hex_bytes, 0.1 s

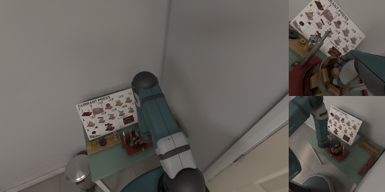R -49 901 490, -3 99 10, -36 -10 93, 33, tips 15 23 125, 21 71 125, 4 71 125. Base. Camera 1014, 0 72 69, 100 0 0

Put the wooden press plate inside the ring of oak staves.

7F580D75C800800800A32800800800800800800800800800800800800
